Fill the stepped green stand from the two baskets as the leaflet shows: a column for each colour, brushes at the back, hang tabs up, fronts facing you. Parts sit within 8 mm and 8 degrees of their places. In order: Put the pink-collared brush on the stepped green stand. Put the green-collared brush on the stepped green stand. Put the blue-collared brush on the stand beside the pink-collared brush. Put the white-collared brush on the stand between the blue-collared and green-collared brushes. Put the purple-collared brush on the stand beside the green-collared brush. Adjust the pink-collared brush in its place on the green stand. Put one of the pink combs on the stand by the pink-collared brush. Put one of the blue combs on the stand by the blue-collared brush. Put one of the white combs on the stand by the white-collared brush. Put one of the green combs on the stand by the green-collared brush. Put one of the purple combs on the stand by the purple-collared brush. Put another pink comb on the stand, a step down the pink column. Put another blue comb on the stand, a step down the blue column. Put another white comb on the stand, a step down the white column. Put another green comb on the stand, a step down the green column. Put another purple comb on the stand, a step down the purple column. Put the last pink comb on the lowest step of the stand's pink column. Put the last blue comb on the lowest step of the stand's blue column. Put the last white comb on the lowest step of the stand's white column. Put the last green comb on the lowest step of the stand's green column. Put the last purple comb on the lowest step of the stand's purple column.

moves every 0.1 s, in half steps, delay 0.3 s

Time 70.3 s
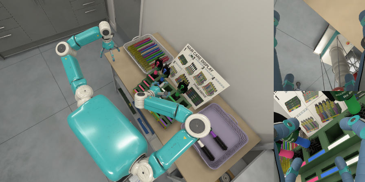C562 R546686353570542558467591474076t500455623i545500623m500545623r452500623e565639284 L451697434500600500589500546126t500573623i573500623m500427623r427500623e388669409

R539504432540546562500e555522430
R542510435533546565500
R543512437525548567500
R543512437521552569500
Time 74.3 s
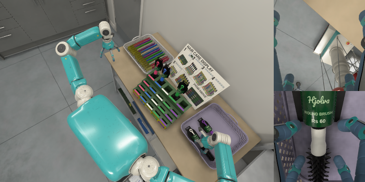C562 R616740278500600500597500477068t500460623i541500623m500541623r459500623e588669213 L451697434500600500589500546126t500573623i573500623m500427623r427500623e388668409

Rt500504500i495500500m500500499r499500500
Rt500505500i495500500m500501500r499500500
Rt500504500i495500500
Rt500504500i496500500
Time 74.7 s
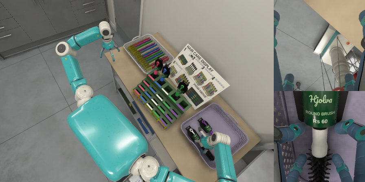C562 R616740278500600501597500477058t500465623i536500623m500537623r463500623e588669213 L451698434500600500589500546126t500573623i573500623m500427623r427500623e388669409

Rt500504500i496500500
Rt500504500i496500500
Rt500504500i496500500
Rt500504500i496500500
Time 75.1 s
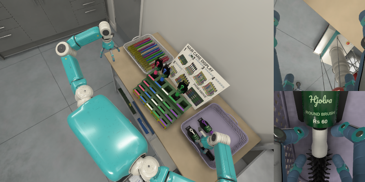C562 R616740278500600501597500477053t500472623i530500623m500539623r462500623e588669212 L451698434500600500589500546126t500573623i573500623m500427623r427500623e388669409

Rt500504500i496500500
Rt500504500i496500500
Rt500504500i496500500
Rt500504500i496500500
Rt500504500i496500500
Rt500504500i495500500
Rt500503499i495500498m500494499r506500499
R499496498t500507496i488500494m500486497r514500497
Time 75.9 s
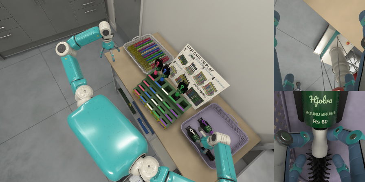C562 R616740278500600501597500477044t500481623i522500623m500539623r462500623e588669212 L451698434500600500589500546126t500573623i573500623m500427623r427500623e388669409

R499476498t500512493i482500490m500479494r521500494
R497450499500498500500t500512493m500480494
R498428501500482500500i483500491
R500416500500464500500t500510495
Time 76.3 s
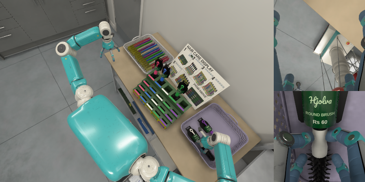C562 R616740278500600500597500477039t500483622i519500622m500536623r465500623e588669212 L451698434500600500589500546126t500573623i573500623m500427623r427500623e388669409

R498402501500450500500
R493394503501440497500
R486394507502430495500
R480402514504426492500
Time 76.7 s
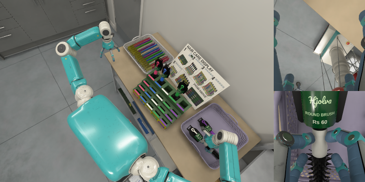C562 R616724278500600501600500495038t500484622i519500622m500535623r465500622e587666211 L451698434500600500589500546126t500573623i573500623m500427623r427500623e388669409

R474414521504422488500e493476505
R467426525504416483500
R457438529503414480500
R452450533502414476500
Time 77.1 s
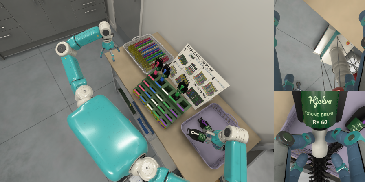C562 R613703281504600504589495546038t500484622i519500622m500535623r465500622e586662211 L451698434500600500589500546126t500573623i573500623m500427623r427500623e388669409

R450462538501414474500
R447468541500414470500
R445472542496414467500i483499491m501482494r518499495e498484511
R444474540496416465500i483499491m501482494r518499495
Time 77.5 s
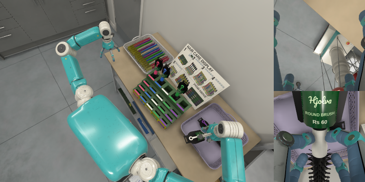C562 R604691288515598512542483589038t500484622i519500622m500535623r466500622e585658212 L451698434500600500589500546126t500573623i573500623m500427623r427500623e388669409

R444474540492418462500i483499491m501482494r517499495
R445474542489418459500i483499491m502482495r517499495
R447472541485420459500i483499491m502482495r517499495
R447472541481422456500i483499491m502482495r517499495
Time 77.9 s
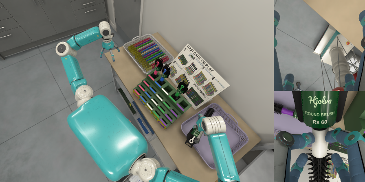C562 R592685297528593523476484596037t500484622i519500622m500535623r466500622e584655215 L451698434500600500589500546126t500573623i573500623m500427623r427500623e388669409

R444474540480424452500i483499492m502482495r517498495
R444474540479426450500i483498492m502482495r518498495e497472548
R447474541475430450500i483498492m502482495r518498495e494468553
R447474541471432447500i483498491m502482494r518498495e492470559
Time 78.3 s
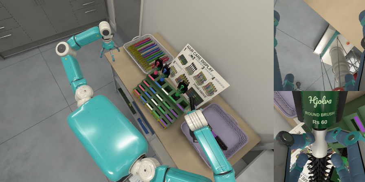C562 R581679307541585533425511565037t500484622i519500622m500535623r466500622e586652223 L451698434500600500589500546126t500573623i573500623m500427623r427500623e388669409

R445474542471434445500i483498491m502482495r517498495e488470564
R445474542468436444500i483498491m502482495r517498495e484468566
R446474544467440440500i483498491m502482495r518498495e477466569
R449476547468444437500i483498491m503482495r518498495
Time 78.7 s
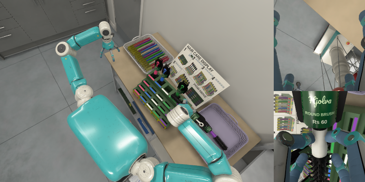C562 R570674317553574542416552514038t500484622i518500622m500535623r466500622e585646235 L451698434500600500589500546126t500573623i573500623m500427623r427500623e388669409

R453476556469450435500i483498491m503482495r518498495
R457478563472458430500i483498491m503482495r517498495
R463482572475464428500i483498491m503482495r517498495e446464578
R467488578479470427500i483498491m503482495r517498495e434458569
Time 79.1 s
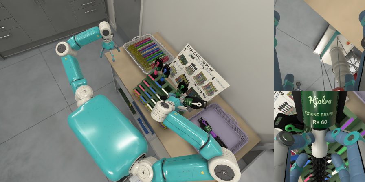C562 R559669327563559551452581467038t500484622i518500622m500535623r466500622e580639250 L451698434500600500589500546126t500573623i573500623m500427623r427500623e388669409

R475496582485478426500i483498491m503482495r517498495e433470576
R484508583491486431500i483498491m503482495r517498495e442494584
R500532575497492446500i483498491m503482495r517497495e458516582
R510554560501496461500i483498491m503482495r517497495
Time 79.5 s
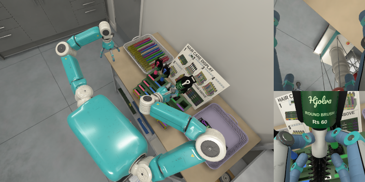C562 R552665344574531559509583445038t500484622i518500622m500535623r466500622e569631266 L451697434500600500589500546126t500573623i573500623m500427623r427500623e388668409

R513554540504498477500i483498491m503482495r517497495
R509544524504498488500i483498491m503482495r517497495
R506524511502500495500i483498491m503482495r517497495
Ri482497491m503482495r517497495
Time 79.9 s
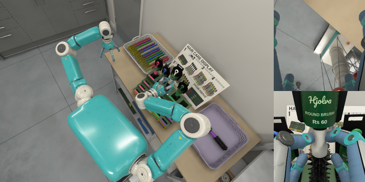C562 R553673359578504562541572444038t500484622i518500622m500535623r466500622e559633284 L451698434500600500589500546126t500573623i573500623m500427623r427500623e388668409

Ri482497491m503482495r517497495
Ri482497490m503482494r517497495
Ri482497490m503482494r517497495
R503498501i482497490m503482494r517497495
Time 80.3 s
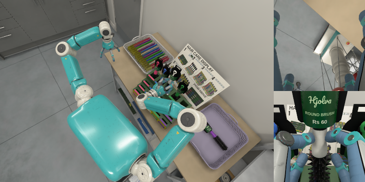C562 R554678361578500563544571445038t500484622i518500622m500535623r466500622e558637289 L451698434500600500589500546126t500573623i573500623m500427623r427500623e388668409

R506500504499502498500i482497490m503483495r517497495
R507500506i482497490m503483495r517497495
R507500506500502500500i482497490m503483495r517497495
R507500506500502500500t501509496i482497490m503483495r517497495
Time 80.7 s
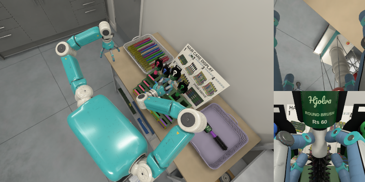C562 R554678362578500562544571445037t500484622i518500622m500535623r465500622e559637289 L451698434500600500589500546126t500573623i573500623m500427623r427500623e388668409

R506500504t501509496i482497490m504483495r517497495
R506500504499502498500i482497490m504483495r517497495
R507500506t501510495i482497490m504483495r517497495
R507502506500502500500t501510495i482497490m504483495r516497495
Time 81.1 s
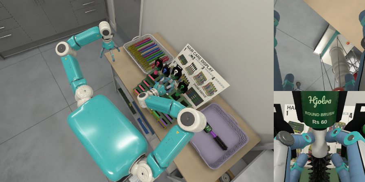C562 R556679363579500561543571444038t500484622i518500622m500535623r465500622e559638290 L451698434500600500589500546126t500573623i573500623m500427623r427500623e388668409

R506502504500502500500t501510495i482497490m504483495r516497495
R506500504500502500500t501510495i482497490m504483495r516497495
R506500504500502500500t501510495i482497490m504483495r516497495
R503504503500502500500t501510495i482497490m504483495r516496495
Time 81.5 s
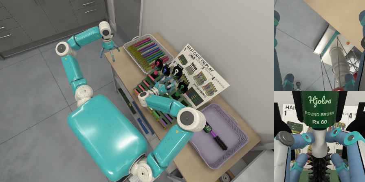C562 R558680365580500560543570443038t500484622i518500622m500535623r465500622e559639291 L451698434500600500589500546126t500573623i573500623m500427623r427500623e388668409

R500506500t501510495i482497490m504483495r516496495
R497508499t501510495i482497490m504483495r516496495
R497508499t501510495i482497489m504483495r516496495
R499508498t501510495i482497489m504483495r516496495
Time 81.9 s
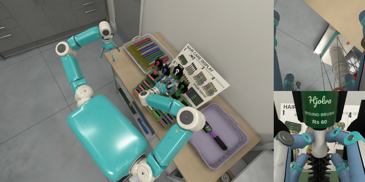C562 R559681365581500559542570442038t500484622i518500622m500535623r465500622e559640292 L451698434500600500589500546126t500573623i573500623m500427623r427500623e388668409

R499508498t501510495i482497489m504483495r516496495
R499508498t501510495i482496490m504484495r516496495
R499506498t501510495i482496490m504484495r516496495
Rt501510495i482496490m504484495r516496495
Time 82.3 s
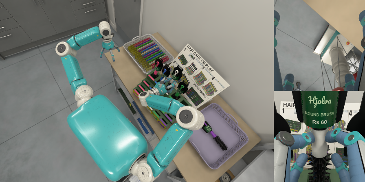C562 R559683365581500559542570442038t500484622i518500622m500535623r465500622e559641293 L451698434500600500589500546126t500573623i573500623m500427623r427500623e388668409

R497498499t501510495i482496490m504484495r516496495
Rt501510495i482496490m504484495r516496495
Rt501510495i482496490m504484495r516496495
R499500498t501510495i482496490m504484495r516496495
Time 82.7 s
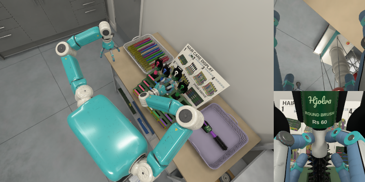C562 R559685365581500559542570442038t500484622i518500622m500535623r465500622e559642294 L451698434500600500589500546126t500573623i573500623m500427623r427500623e388668409

R499518498t501510495i482496490m504484495r516496495
R500540500t501510495i482496490m504484495r516496495
R498552501t501510495i482496490m504484495r516496495
R499552498t501510495i482496490m504484495r516496495
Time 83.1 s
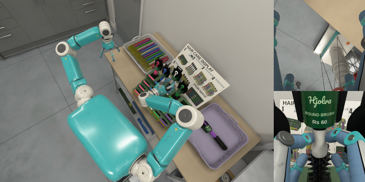C562 R559685365581500559542570443038t500484622i518500622m500535623r465500622e559642294 L451698434500600500589500546126t500573623i573500623m500427623r427500623e388668409

R499540498t501510495i482496490m504484495r516496495e492522520
R499528498t501508497i486498493m503488497r512497497e489510515
R497514499t500503499i495499498m501496499r504499499e490502508
Rt500499500i501500500m500501500r499500500
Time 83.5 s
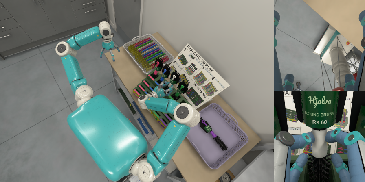C562 R559697365581500559542570442038t500484622i518500622m500535623r465500622e559649299 L451698434500600500589500546126t500573623i573500623m500427623r427500623e388669409

Rt500498500i502500500m500502500r498500500
Rt500497500i503500500m500503500r497500500
R498500501497500503500t500496500i504500500m500504500r496500500
R498500501495500504500t500481500i518500500m500513500r486500500
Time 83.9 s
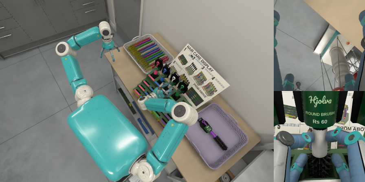C562 R559699365581500559542570443041t500482622i520500622m500537623r464500623e557650300 L451698434500600500589500546126t500573623i573500623m500427623r427500623e388669409

R500498500495500504500t500476501i523500501m500521500r477500500
R500498500496500506500m500522499r475500499
R499500498496500506500m500519498r479500497
R499504498494500507500t500496500m500516497r483500497
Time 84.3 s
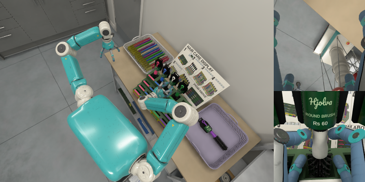C562 R559699366581503559540570441058t500471623i529500623m500543623r459500623e558650300 L451698434500600500589500546126t500573623i573500623m500427623r427500623e388669409

R499506498493500505500r486500497
R499506498493500505500r488500497
R499508498495500504500
Rm500495500r503500499
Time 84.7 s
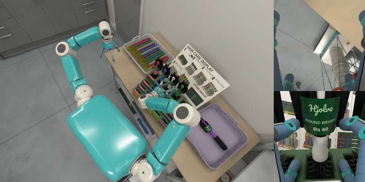C562 R559698366581507559537570439087t500456623i544500623m500556623r444500624e559648298 L451698434500600500589500546126t500573623i573500623m500427623r427500623e388669409

Rm500488500r511500500
Rm500488500r512500500
Rt500504499i494500499m500495500r505500500
R499500498t500510499i485500498m500490500r510500500
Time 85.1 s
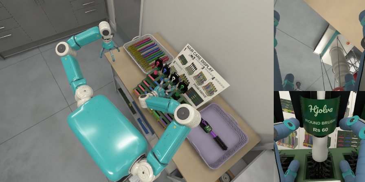C562 R559698366581510558536570438087t500456623i544500623m500556623r445500623e559648297 L451698434500600500589500546126t500573623i573500623m500427623r427500623e388669409

Rt500513498i481500497m500485499r515500499
Rt500496501i506500501m500499500r501500500
Rt500491501i512500501r496500500
Rr492500500
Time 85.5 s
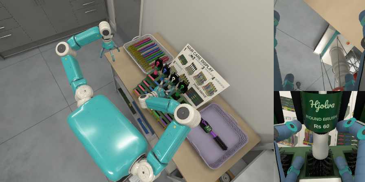C562 R559700366581511558536570438069t500462622i536500622m500544623r457500623e559648298 L451698434500600500589500546126t500573623i573500623m500427623r427500623e388669409

Rr496500500
hold
hold
R494498496
